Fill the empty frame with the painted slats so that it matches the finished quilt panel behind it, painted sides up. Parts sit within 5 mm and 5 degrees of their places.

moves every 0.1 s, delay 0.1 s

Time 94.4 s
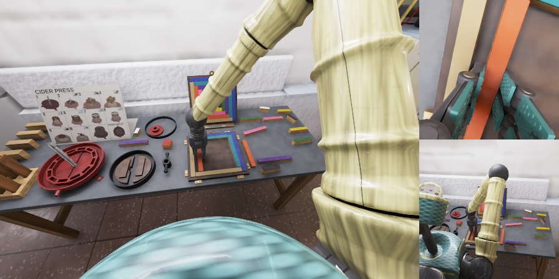C547 R488651366500600501599500512021e552494343

R500501500501500500505
R500501500
hold
R501497500499500505500
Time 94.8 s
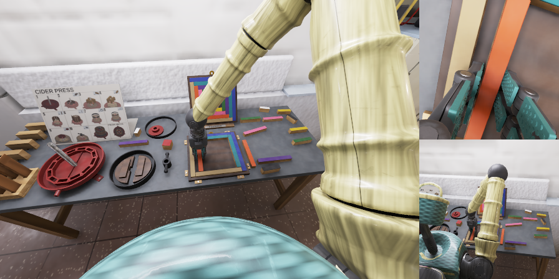C547 R488651366500600502599500512026e551494343

R501493500498500512500
R498493500499500513500e542509505
R490497499
R485500498
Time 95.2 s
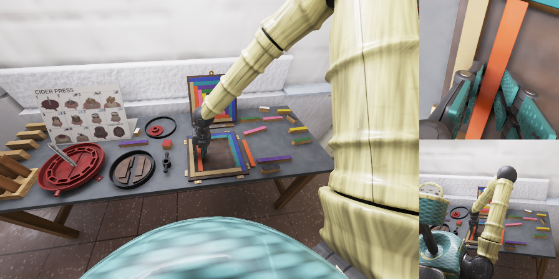C547 R487649366486599501598514512026e563496344

R488500498
R496500498
R500500499
R499500500
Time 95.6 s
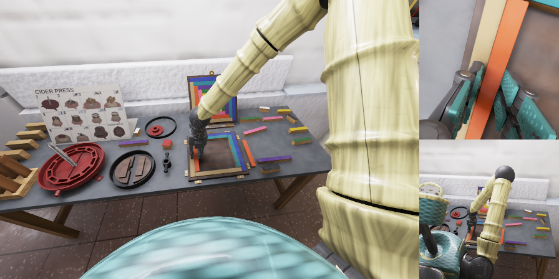C547 R484649366486599501598514512026e560496345

hold
hold
R501498500500500500504
R502496500
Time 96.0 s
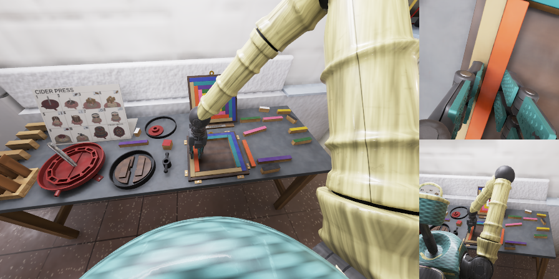C547 R484649366486599501598514513026e561496345

R503489500
R507482500
R522478502500500499500e532491489
R539481503500500497500e542492487
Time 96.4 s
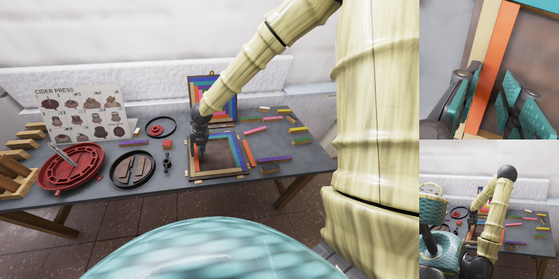C547 R489642366487599501598513513030e569493341

R548488504499500497500e543494486
R550493504499500497500e540496486
R549497505500500497500e537497487
R550499505500500496500e535498487
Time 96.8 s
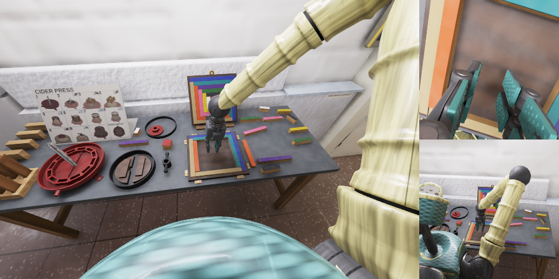C547 R510638368490600500599509512030e587491335

R551500504500500496500e534499486
R551500504500500496500e534499485
R551501504500500496500e533500484
R551502505500500497500e531501484
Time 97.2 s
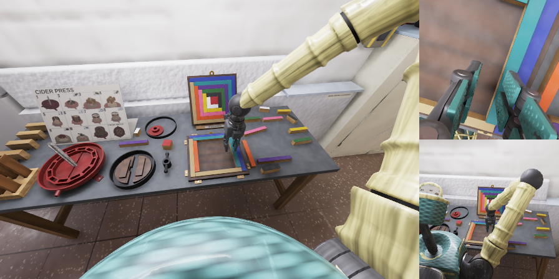C547 R532638370495600500599505512030e603491329

R550504504500500496500e528502485
R546506504e524503488
R531510503500500497500e513505496
R517512502
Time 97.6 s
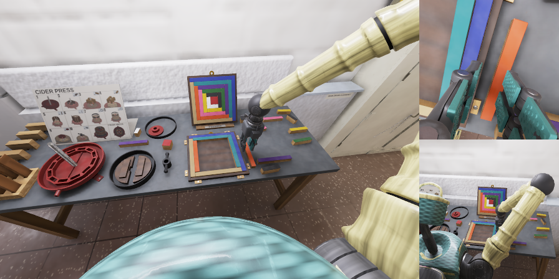C547 R551641372498600500599501513030e614493324

R506508501
hold
R500500499
hold
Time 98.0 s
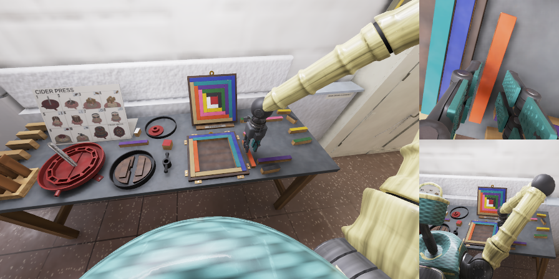C547 R553643372500600500599500513030e614494325

R499502500
R499510500501500500500
R500519499
R500521499e489507514
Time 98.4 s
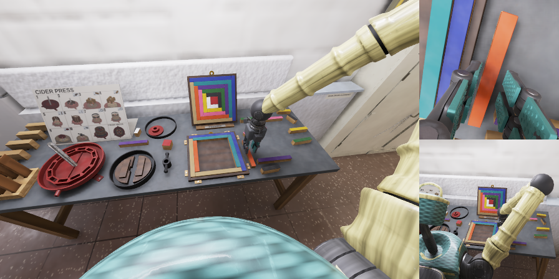C547 R553648371500600501599500513030e611495328

R500518500e491508512
R500510500e495505507
Re498501502
hold
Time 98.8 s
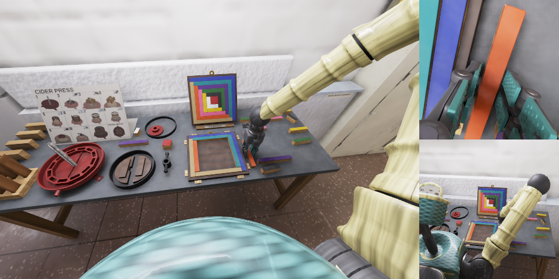C547 R553653371500600501599500513030e609497331

R499499500500500500496
R499500500
hold
hold
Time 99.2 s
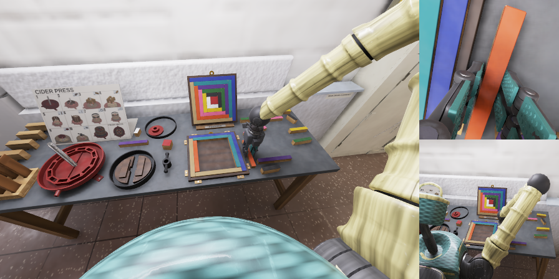C547 R552653371500600501599500513026e608497331

R500500500500500499490
hold
hold
hold
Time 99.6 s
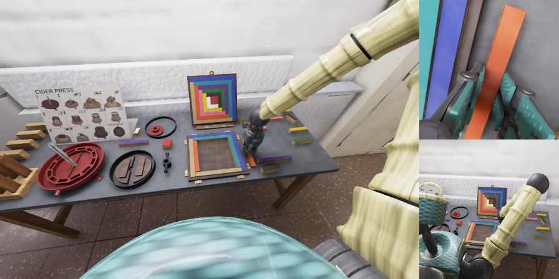C547 R553653372500600501599499513021e608497331

R500498500500500500492e505501498
R499490499500498500500
R498482499500495500500
R496479498500490500500
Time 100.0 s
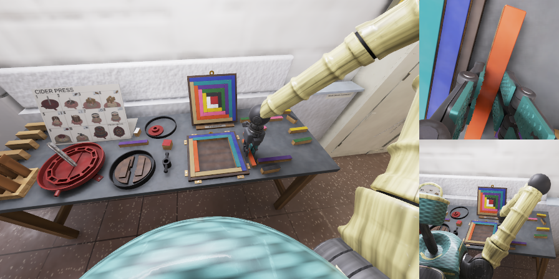C547 R552649371500600501599500516021e610495328

R493480496500485500500
R489483495499482500500e512500492
R487485494499482500500e509501495
R485488493499482500500e503501499
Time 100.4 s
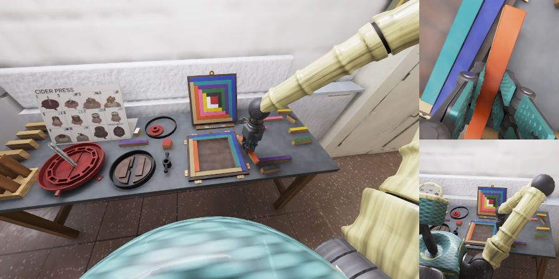C547 R548641369500600500592500540021e614494325

R483491492500482500500e499500501
R482493491500482499500e497501503
R481495491499482500500e496502504
R481496491499482500500e494502505
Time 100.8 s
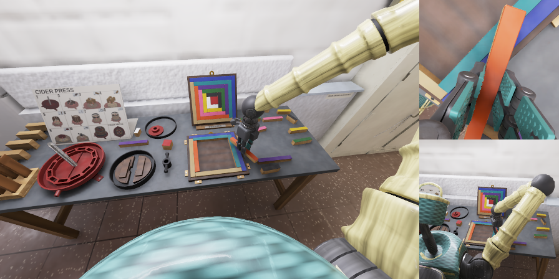C547 R540638366501600500577499564021e613494326

R482497491499483500500e494502506
R481498491500483500500e493502507
R481499491500482500500
R481500490499482500500
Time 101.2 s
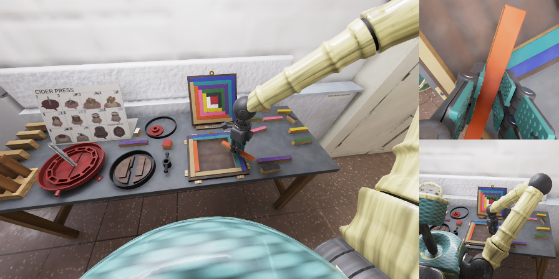C547 R532637362502600500557499582021e609495329

R481499490499483500500
R481500491500483500500
R481501491500482500500e489503509
R481501491500482499500e490505510
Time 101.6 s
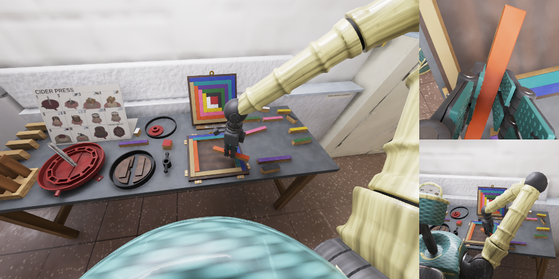C547 R524637358503600500533499594021e604496332

R482501491500482499500e488504509
R481502490499482500500
R481503490499483500500
R482504492500483500500
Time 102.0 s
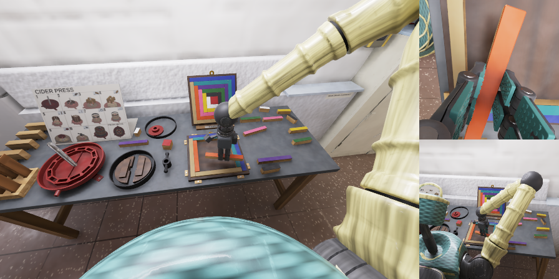C547 R516638354504600500507500600021e598497336

R484506492500483500500
R489509494500488500500
R494511497500493500500e492508510
R497507499
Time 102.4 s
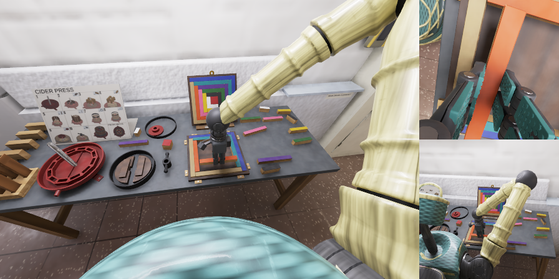C547 R511642351504600501488499599021e592499341

hold
hold
hold
R500500500
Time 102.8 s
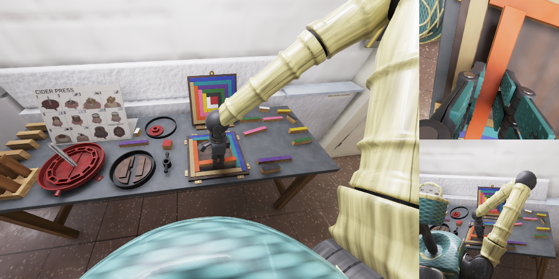C547 R511643351504600501488499599021e592500341

R500504500
R501510500500500501500
R500511500
R499506499
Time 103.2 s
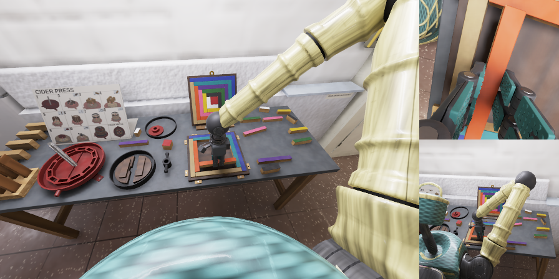C547 R511646351503600501487499599021e591501343

R498502499500500501500
R499502500500500502500
R501507500500500503500
R501513500500500503500
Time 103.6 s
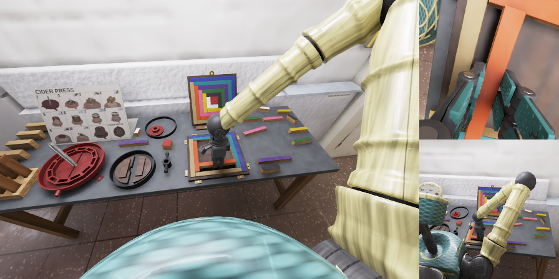C547 R511648351500600501487499599021e592503344

R501512500500500502500
R500506500e503507503
R500502500500500500510e503504502
R500502500500500500505
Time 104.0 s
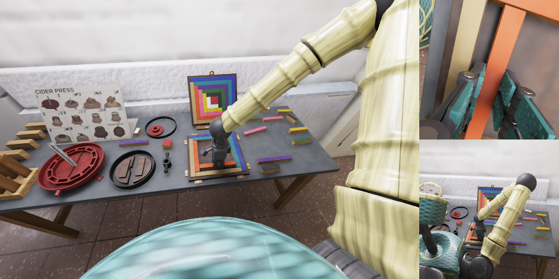C547 R511651351499600501487499599023e592505345

R500502500
hold
R500497500496500500500
R500493502489500499500
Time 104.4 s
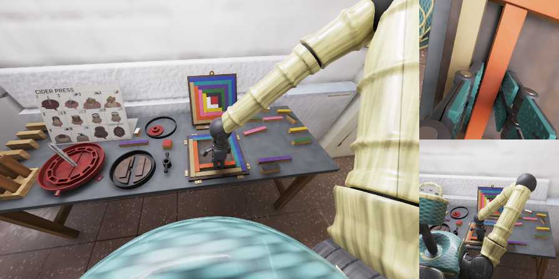C547 R511651351499600499487501599026e593506346

R500493498487500498500
R501496489
R501499485498500500500
R501499489
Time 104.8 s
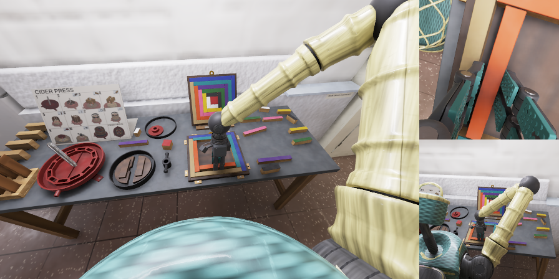C547 R511649348501599487488513598026e597509346

R500500495
hold
hold
R500499500500500500504
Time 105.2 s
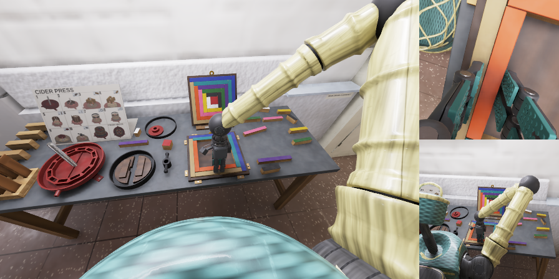C547 R511649347500599487487513598026e596508346

R500496501
R501485500
R506475500501500500500e518489485
R522472503502500500500e535489476
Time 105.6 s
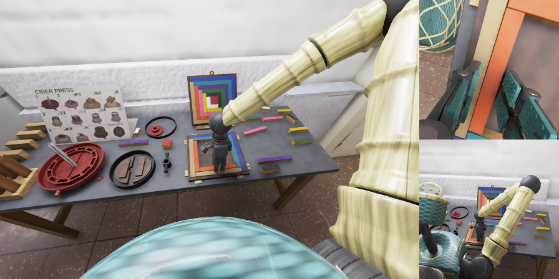C547 R513643347500599488487512598030e601506342

R539475507502500500500e548492468
R550483509502500500500e554498465
R553490510503500500500e554504465
R554496511503500500500e551508466
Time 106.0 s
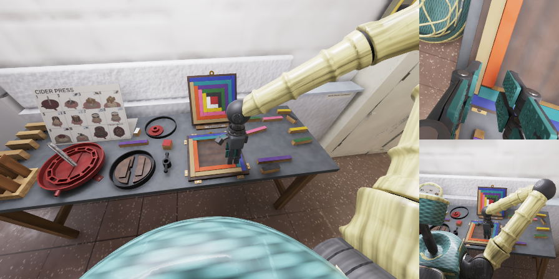C547 R532635351499600491487508599030e623505327

R555499511503500499500e549511465
R556501511e547514464
R556501511502500499500e545516462
R555501511503500499500e543518461
